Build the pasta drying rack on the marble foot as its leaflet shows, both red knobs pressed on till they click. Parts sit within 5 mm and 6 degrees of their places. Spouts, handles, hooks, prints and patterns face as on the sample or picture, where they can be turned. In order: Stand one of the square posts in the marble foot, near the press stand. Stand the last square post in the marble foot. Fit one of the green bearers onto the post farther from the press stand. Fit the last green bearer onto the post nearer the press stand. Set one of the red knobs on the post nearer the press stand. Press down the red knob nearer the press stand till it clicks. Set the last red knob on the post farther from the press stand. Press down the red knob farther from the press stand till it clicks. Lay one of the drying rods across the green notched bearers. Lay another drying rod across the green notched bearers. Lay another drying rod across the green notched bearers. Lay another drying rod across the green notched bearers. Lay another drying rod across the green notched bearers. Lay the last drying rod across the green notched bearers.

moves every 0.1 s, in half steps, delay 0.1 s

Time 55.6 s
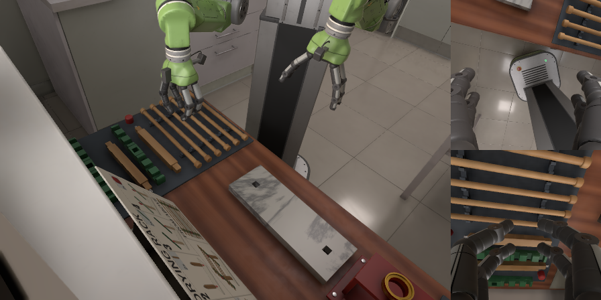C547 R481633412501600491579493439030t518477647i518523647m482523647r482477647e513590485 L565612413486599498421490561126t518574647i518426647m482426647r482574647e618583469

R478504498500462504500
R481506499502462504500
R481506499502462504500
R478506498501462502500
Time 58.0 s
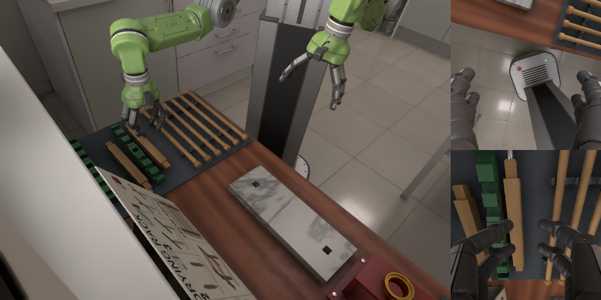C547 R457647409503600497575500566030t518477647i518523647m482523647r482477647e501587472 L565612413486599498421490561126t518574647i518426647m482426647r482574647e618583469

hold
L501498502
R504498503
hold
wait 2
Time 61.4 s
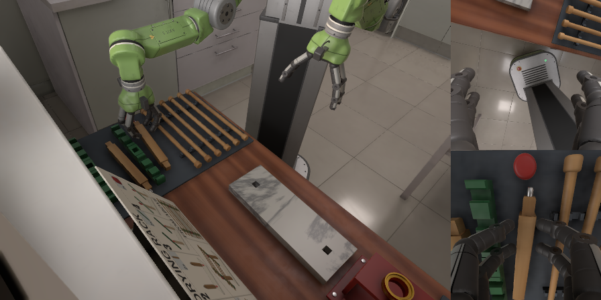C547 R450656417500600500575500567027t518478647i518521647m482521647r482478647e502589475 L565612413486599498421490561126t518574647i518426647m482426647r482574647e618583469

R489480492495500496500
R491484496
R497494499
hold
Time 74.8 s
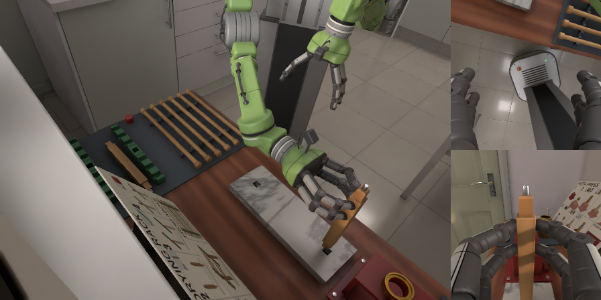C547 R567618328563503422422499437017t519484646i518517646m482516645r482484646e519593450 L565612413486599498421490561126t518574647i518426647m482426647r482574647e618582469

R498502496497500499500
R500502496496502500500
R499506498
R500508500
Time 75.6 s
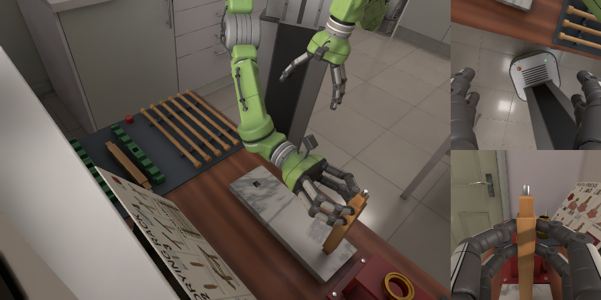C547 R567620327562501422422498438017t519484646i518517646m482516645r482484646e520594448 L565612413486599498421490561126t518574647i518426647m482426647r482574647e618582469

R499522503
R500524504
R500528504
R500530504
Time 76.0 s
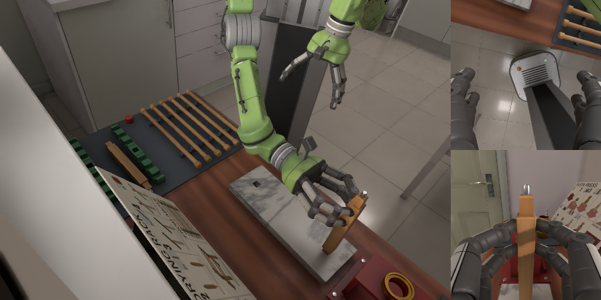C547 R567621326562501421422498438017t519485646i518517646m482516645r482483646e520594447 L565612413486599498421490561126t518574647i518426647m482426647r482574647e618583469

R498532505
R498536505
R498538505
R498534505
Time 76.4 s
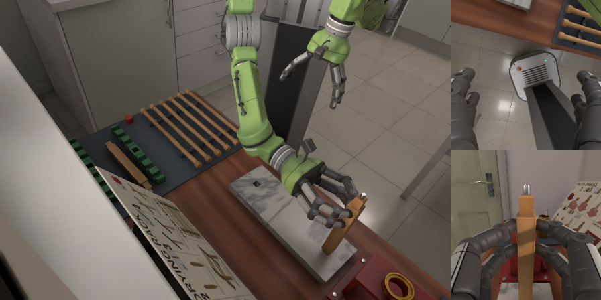C547 R567622326562500422422498438017t519485646i518517646m482516645r482483646e520594446 L565612414486599498421490561126t518574647i518426647m482426647r482574647e618583469

hold
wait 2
R498526505
R499530507
R500532509504500503500
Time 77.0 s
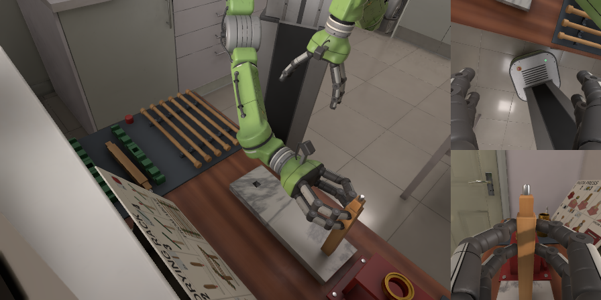C547 R567623326562500422422498438017t519485646i518517646m482516645r482483646e520594446 L565612414486599498421490561126t518574647i518426647m482426647r482574647e618583469

R498532510
R498532510
R498534510505500502500
R498534510506500503500
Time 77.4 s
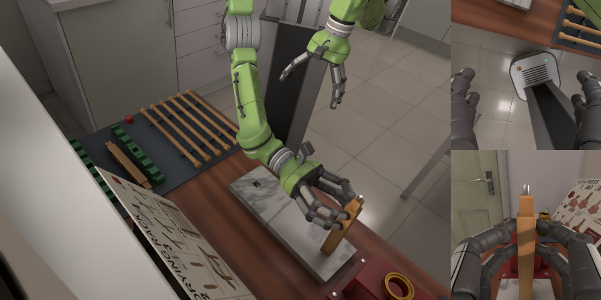C547 R567624327562501422422498438017t519485646i518517646m482516645r482483646e520595446 L565612413486599498421490561126t518574647i518426647m482426647r482574647e618583469

hold
hold
R498520505504500500500t499523489i500468483m500469484r500531484
R498506501502500499500t500510496i500486495m500486495r500514495
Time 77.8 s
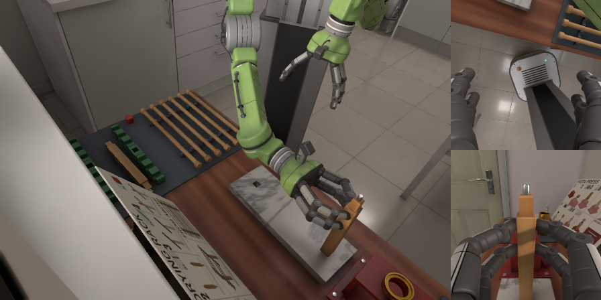C547 R567624327562501422422497438017t520485646i518517646m482516646r482484646e520594446 L565612414486599498421490561126t518574647i518426647m482426647r482574647e618583469

R500504500t500499500i500500501m500499500r500500501
Ri500501500m500501500r500499500
R499504503t500499500i500501500m500501500r500499500
R498502505t500499499i500502499m500502499r500499499
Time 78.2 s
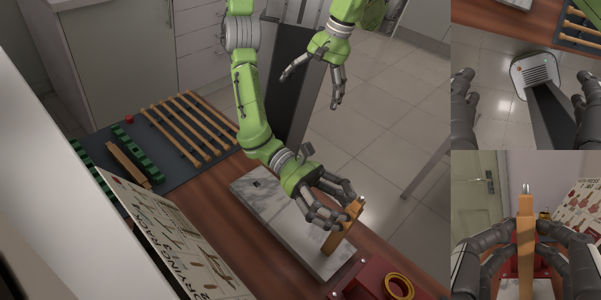C547 R567625327562501422422498438021t520482646i518519647m482518646r482481647e520595447 L565612413486599498421490561126t518574647i518426647m482426647r482574647e618583469

R491496514t500497499i500504499m500503499r500497499
R479492525t500497499m500504499
R463486537501500502500t500497500i500502500m500502500r500498500
R446482544504500503500t499498501m500502501r500498501
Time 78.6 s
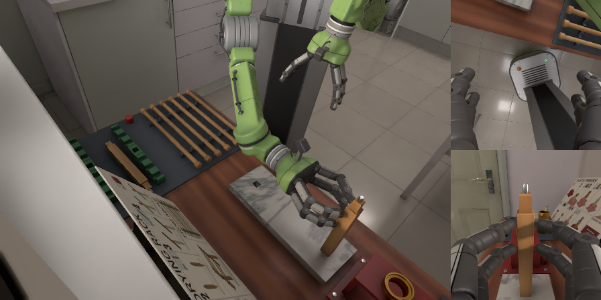C547 R565624330562502422422498438028t519479645i518522646m482521645r482479646e519596450 L565612413486599498421490561126t518574647i518426647m482426647r482574647e618582469

R426476539509500509500t499498501i500501501
R408472532516502517500m500501501
R400472525521502523500
R399476523526502527500m500501500
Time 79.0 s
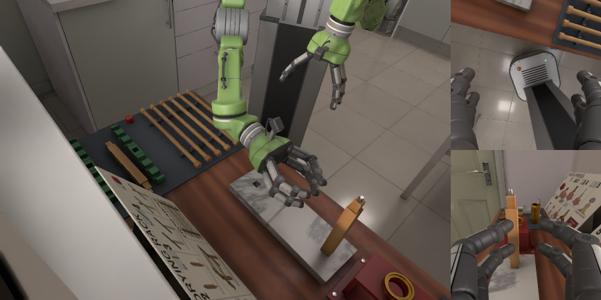C547 R548620338560514422421496439031t519477646i518524647m482523646r482477647e514596461 L565612413486599498421490561126t518574647i518426647m482426647r482574647e618582469

R400476521528502528500
R401478522529504530500
R401480522529504530500
R401482527528504528500
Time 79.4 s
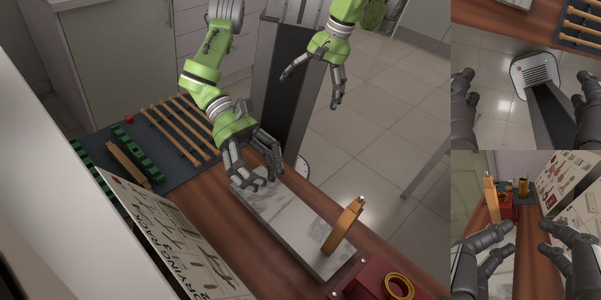C547 R527616342553541426421492439031t519477646i518524647m482524646r482477647e510589464 L565612413486599498421490561126t518574647i518426647m482426647r482574647e618583469

R402484529528502528500
R403488530529502530500
R404492532529502530500
R406494536529502530500
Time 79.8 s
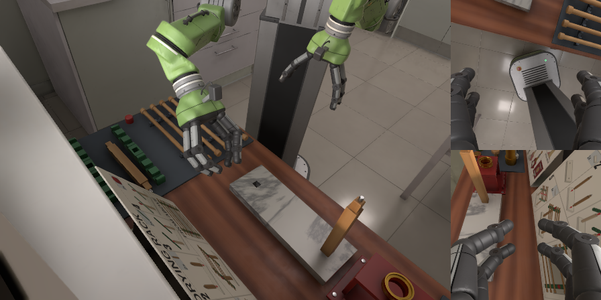C547 R505614348541565436422489439031t519477646i518524647m482524646r482477647e505581462 L565612413486599498421490561126t518574647i518426647m482426647r482574647e618583469

R407500538529502530500
R408502539527504531500
R411508542526504529500
R412514544528502528500
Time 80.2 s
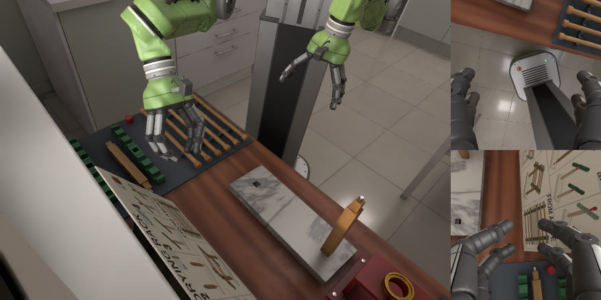C547 R485615357523583449423484439031t519477646i518524647m482524646r482477647e501576459 L565612413486599498421490561126t518574647i518426647m482426647r482574647e618583469

R416522546529502530500e484470483 L501500502e500502500
R420528546529502530500
R425540546529502530500
R430552548529502530500
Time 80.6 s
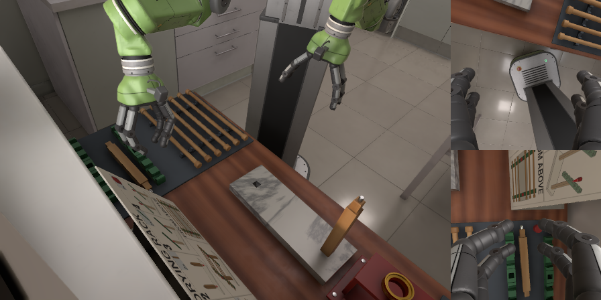C547 R466620367504594468425482436031t519477646i518524647m482524646r482477647e498571456 L565612413486599498421490561126t518574647i518426647m482426647r482574647e618583469

R440564545528502528500
R449576540526502527500
R465582527517502520500
R480580517511500512500
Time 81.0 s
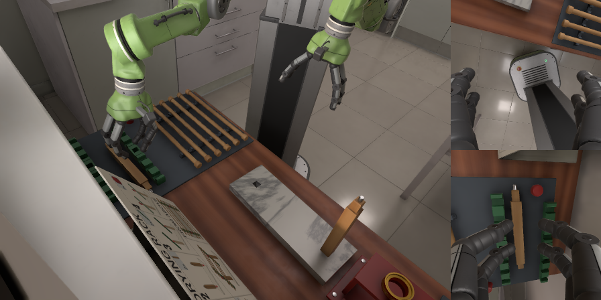C547 R453635376485598486427480435031t519477646i518524647m482524646r482477647e497574454 L565612413486599498421490561126t518574647i518426647m482426647r482574647e618583469

R492562511505500506500
R500542504
R503520501
R503506501
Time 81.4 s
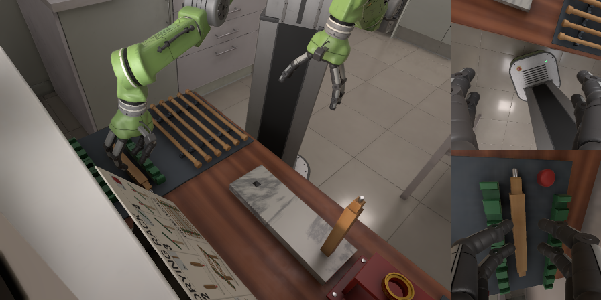C547 R451647378482598490428480434031t519477646i518524647m482524646r482477647e497578453 L565612413486599498421490561126t518574647i518426647m482426647r482574647e618583469

hold
hold
hold
R498508501497498499500
R496520500495498496500
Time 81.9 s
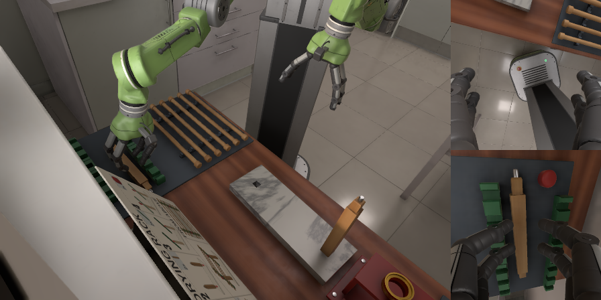C547 R451647378482598489428479434031t519477646i518524647m482524646r482477647e497578453 L565612413486599498421490561126t518574647i518426647m482426647r482574647e618583469

R496528500495498496500
R497530499495498496500
R500526500
R501518502
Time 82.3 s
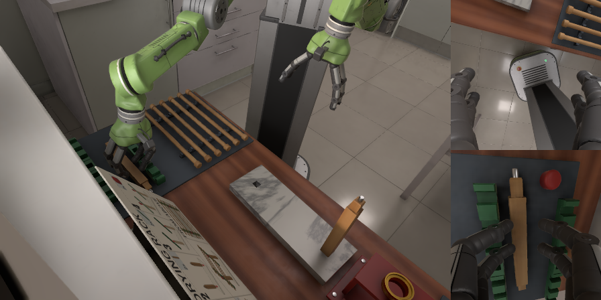C547 R450653377485598486428480433031t519477646i518524647m482524646r482477647e496580454 L565612413486599498421490561126t518574647i518426647m482426647r482574647e618583469

R501508502
R500502500r500499500
R495498496
R492498493
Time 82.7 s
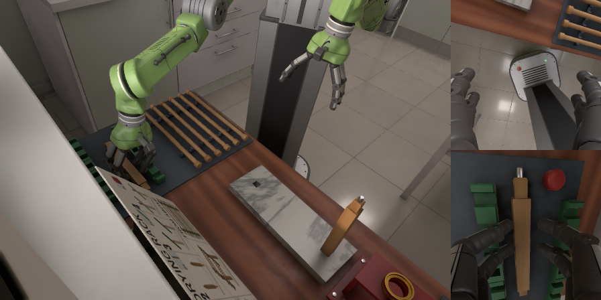C547 R450655377485598486428479433031t519477646i518524647m482524646r482477647e495581453 L565612413486599498421490561126t518574647i518426647m482426647r482574647e618583469

R489500492
R488500490
R488498490
R489498492
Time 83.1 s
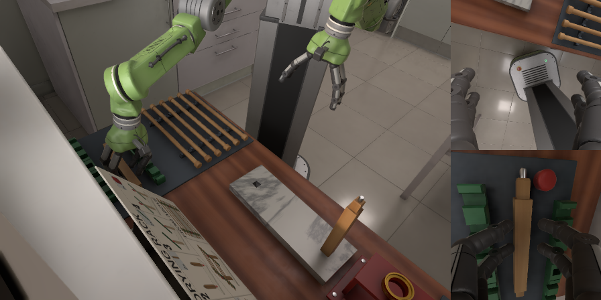C547 R448655375485598486428479433031t519477646i518524647m482524646r482476647e494580451 L565612413486599498421490561126t518574647i518426647m482426647r482574647e618583469

hold
R500496500501500502500r500501500
R507492505505502504500
R514488509506502508500
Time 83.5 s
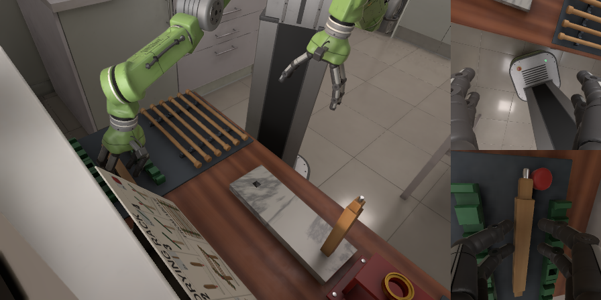C547 R447655374485598486428479433031t519477646i518524647m482524646r482476647e493579449 L565612413486599498421490561126t518574647i518426647m482426647r482574647e618583469

R511490508
hold
hold
hold
R500500500502504499500t500501500i500498500m500498500r500502500
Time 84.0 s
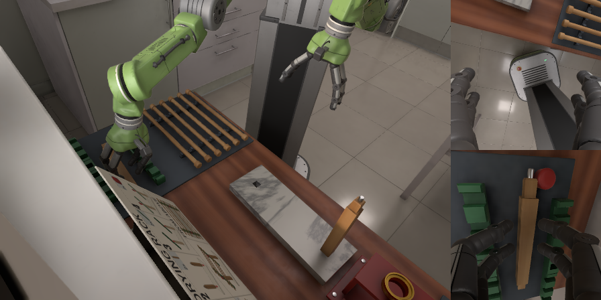C547 R448653375481598489428479434031t519477646i518524647m482524646r482477647e494579449 L565612413486599498421490561126t518574647i518426647m482426647r482574647e618583469

R498500501502508499500t500503499i500494498m500495499r500505498
R496500497500510500500t500501500i500498500m500499500r500501500
R495502498500514500500t500503500i500495499m500496499r500505499
R497512499500512500500t500507498i500490497m500490497r500511497
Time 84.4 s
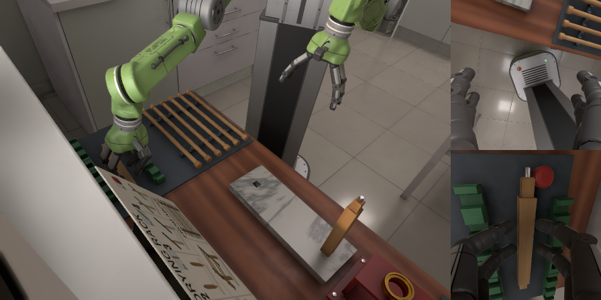C547 R447654375481598491425480437026t519479646i518520646m482521646r482480646e494578448 L565612413486599498421490561126t518574647i518426647m482426647r482574647e618583469

R498520501t500499501i500502501m500501501r500499501
R498522501500502500500t500497501i500505501
R501522502i500508502r500492502
R503520505i500506502
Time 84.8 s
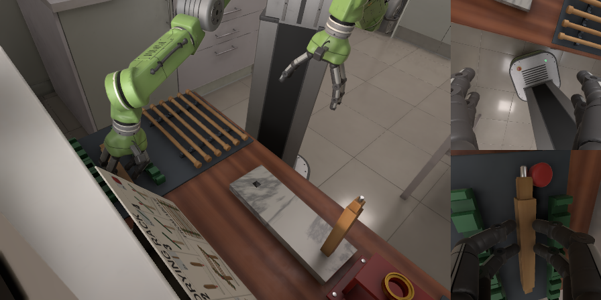C547 R446656374480598492422479441023t519480646i518518645m482519646r482482646e493578446 L565612413486599498421490561126t518574647i518426647m482426647r482574647e618583469

Rr500499500
R500500500i500500501
Ri500498500
Rt500502500i500497500m500496500r500502500
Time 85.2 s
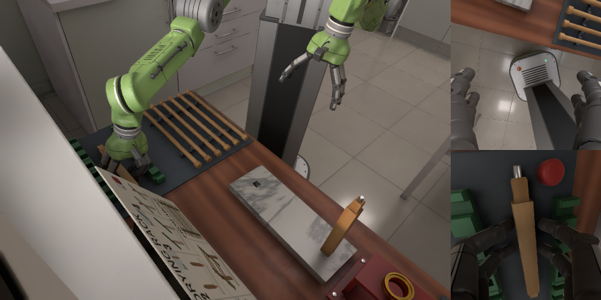C547 R447659374481598492422480441029t519479646i518524647m482522647r482478646e493579446 L565612413486599498421490561126t518574647i518426647m482426647r482574647e618583469

Rt500505500i500494500m500494500r500505500
Ri500494500
Rt500499500i500494499m500500499r500505500
Rt500504498i500493497m500492497r500506498
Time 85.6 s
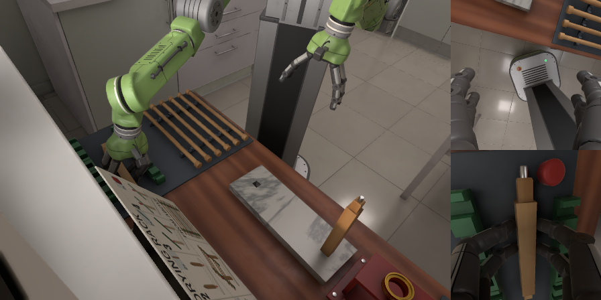C547 R447659374481598492422480441022t519482647i518519647m482519647r482481647e493579446 L565612413486599498421490561126t518574647i518426647m482426647r482574647e618583469

Rt500515494i500479491m500477490r500520491
Rt500525488i500468483m500465482r500532482
Rt500527486i500464480m500463479r500536479
hold
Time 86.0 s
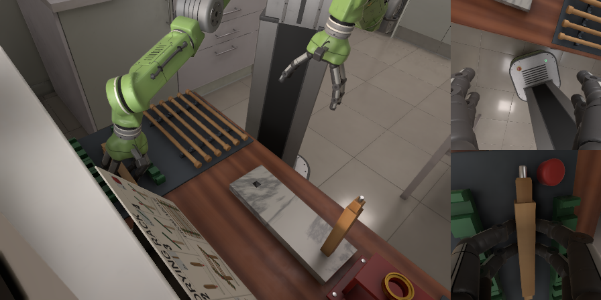C547 R447659374481598492422480441018t519483646i518516646m482517646r482483646e493579446 L565612413486599498421490561126t518574647i518426647m482426647r482574647e618583469

Rt500526487m500464480
hold
hold
R501484502
R502470504
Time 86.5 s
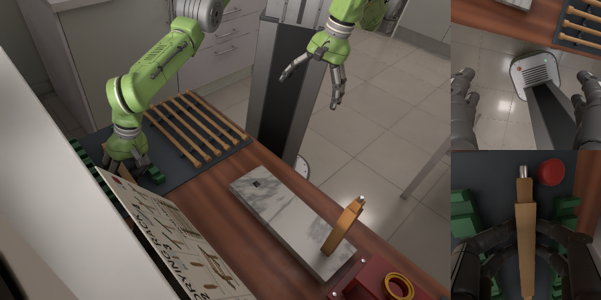C547 R447659374481598492422480441017t519483646i518516646m482516646r482483646e493579446 L565612413486599498421490561126t518574647i518426647m482426647r482574647e618583469

R504460516503500492500
R507456530508498480500
R510446540510494472500
R512434544507490467500
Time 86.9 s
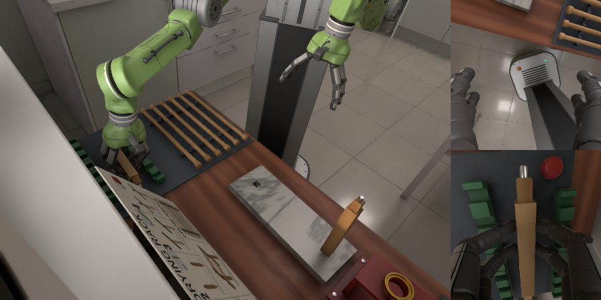C547 R448651378490599495421489440017t519483646i518516646m482516646r482483646e492576448 L565612413486599498421490561126t518574647i518426647m482426647r482574647e618583469

R515422537503484467500
R519416524495480469500
R531416499484478474500
R544422477477480478500
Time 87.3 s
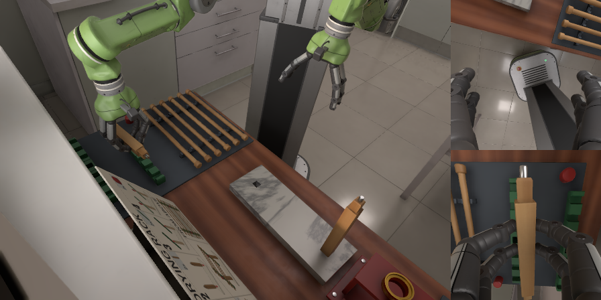C547 R452635384512599494428504431017t519483646i518516646m482516646r482483646e489569451 L565612413486599498421490561126t518574647i518426647m482426647r482574647e618583469

R558430456472486481500e510492506
R570442443471494484500e513500504
R576450438471498484500
R578454437470500482500
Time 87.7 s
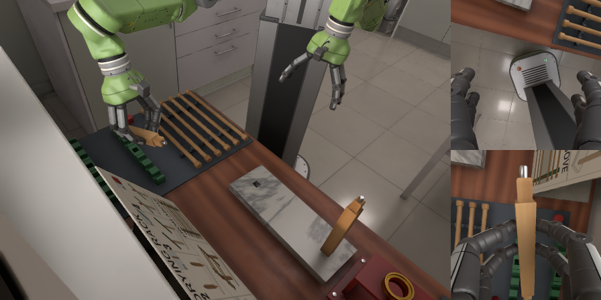C547 R465621374525594476435498424017t519483646i518516646m482516646r482483646e491566454 L565612413486599498421490561126t518574647i518426647m482426647r482574647e618583469

R583460439472502481500
R585462442472502481500
R587464446473502478500
R590464448472504476500
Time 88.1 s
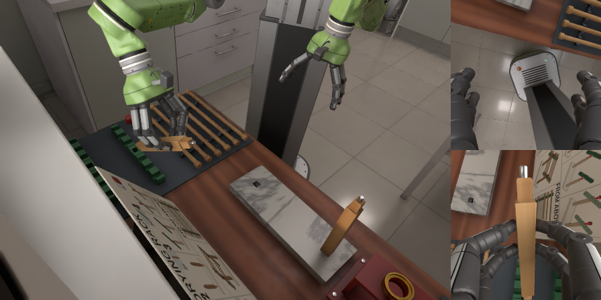C547 R483613360537583458433492426017t519483646i518516646m482516646r482483646e495567455 L565612413486599498421490561126t518574647i518426647m482426647r482574647e618583469

R592466452471504475500
R593468458473504474500
R592470465473504474500
R593474471472504472500
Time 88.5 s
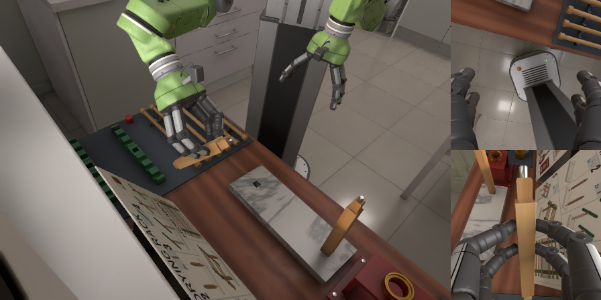C547 R502605350549565442429490430017t519483646i518516646m482516646r482483646e501570457 L565612413486599498421490561126t518574647i518426647m482426647r482574647e618583469

R590480482473504469500
R584486492473504469500
R576498508475504470500
R571512524475504470500
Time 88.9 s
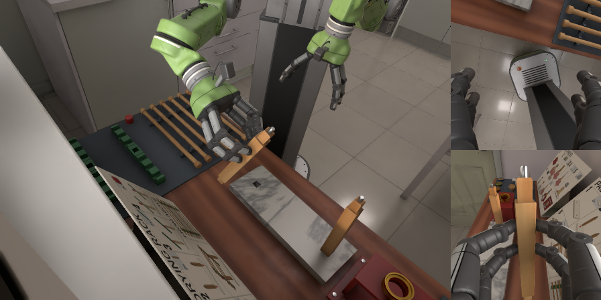C547 R521601346558541430426492434017t519483646i518516646m482516646r482483646e506576462 L565612413486599498421490561126t518574647i518426647m482426647r482574647e618583469

R558532546475506470500
R541550566476510472500
R524560585481512476500
R509564590484514482500
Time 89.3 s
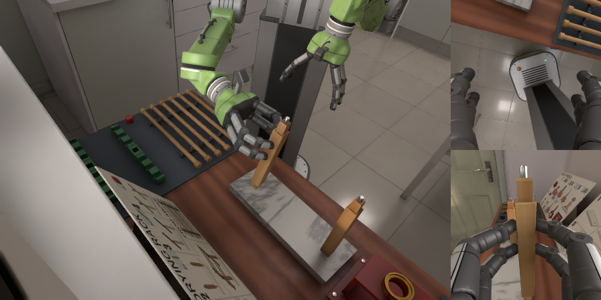C547 R532608356560517422421497439017t519483646i518516646m482516646r482483646e512586477 L565612413486599498421490561126t518574647i518426647m482426647r482574647e618583469

R502556585489514488500
R498546573492512493500i500465481m500465481r500536479
R495534543495508496500
R495528512496504497500
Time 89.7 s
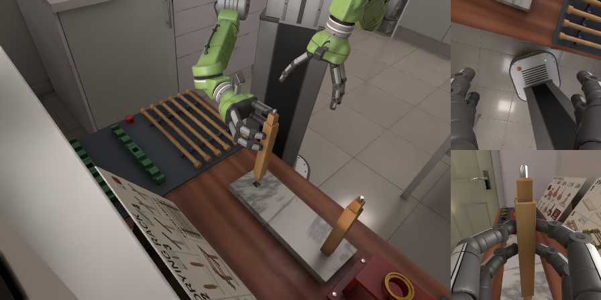C547 R532618372553507415415499447017t519483646i518516646m482516646r482483646e516591496 L565612413486599498421490561126t518574647i518426647m482426647r482574647e618583469

R496514497
hold
R500502500
hold
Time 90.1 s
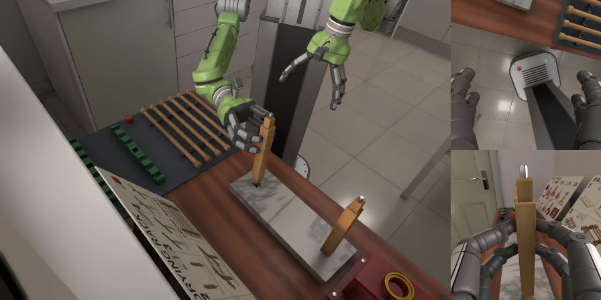C547 R531621372552506415415500448017t519483646i518516646m482516646r482484646e516593497 L565612413486599498421490561126t518574647i518426647m482426647r482574647e618583469

hold
R501502502
R503506501500498500500
R503510501
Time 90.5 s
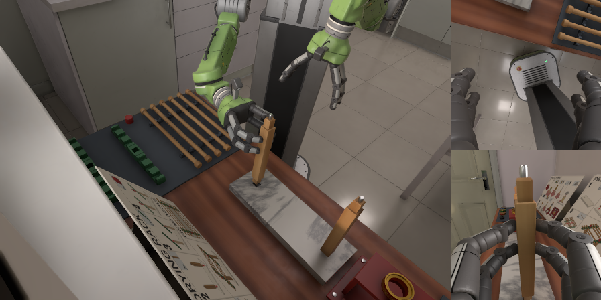C547 R532622372552506415415500448017t519483646i518516646m482516646r482484646e516593496 L565612413486599498421490561126t518574647i518426647m482426647r482574647e618583469

R500508500
R501510502
R501510502
R501510502
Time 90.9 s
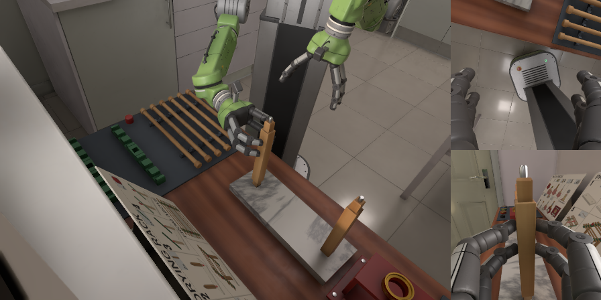C547 R532624372553506415415500447017t519483646i518516646m482516646r482484646e516594496 L565612413486599498421490561126t518574647i518426647m482426647r482574647e618583469

R501512502
R501516502502500499500
R501518502
R501522502
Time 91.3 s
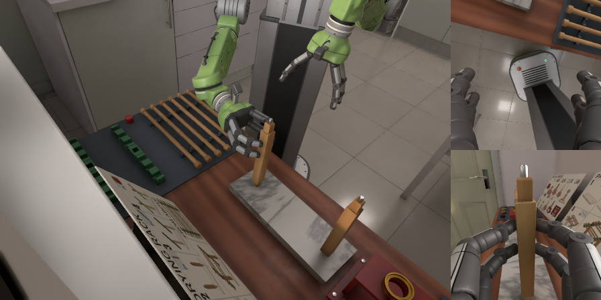C547 R532625372553505415415500447017t519483646i518516646m482516646r482484646e516595495 L565612413486599498421490561126t518574647i518426647m482426647r482574647e618583469

R501524502
R502526504
R502528504
R502528504
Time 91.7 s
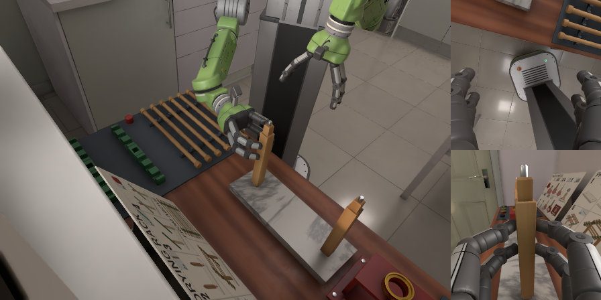C547 R532627372553505415415500447017t519483646i518516646m482516646r482484646e516595494 L565612413486599498421490561126t518574647i518426647m482426647r482574647e618583469

R502528504
R502528504
R502526504
R501522502t499526487r501536478
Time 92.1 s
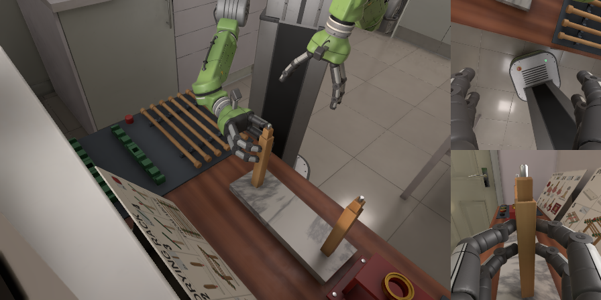C547 R532629372553505415415500447017t519483646i518516646m482516646r482484646e516596494 L565612413486599498421490561126t518574647i518426647m482426647r482574647e618583469

Rt499525487i500464479m500464479r500535480
hold
hold
R502512504t500520491i500472486m500472486r500528486
R502504504t500507498i500490497m500490497r500510497
